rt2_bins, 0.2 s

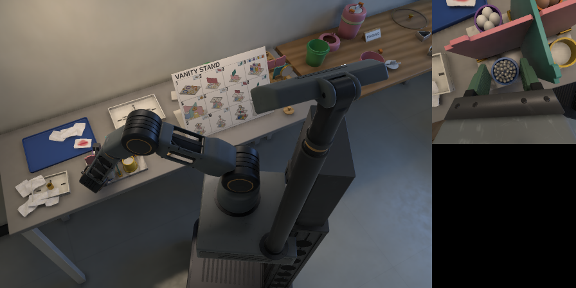R 572 -112 62, 19 -63 -75, -94 -35 6, 57. Base. Camera 105 562 1219, 3 -59 -81, -100 -8 1

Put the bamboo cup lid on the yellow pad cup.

0 128 128 154 128 128 128 101 128 128 128
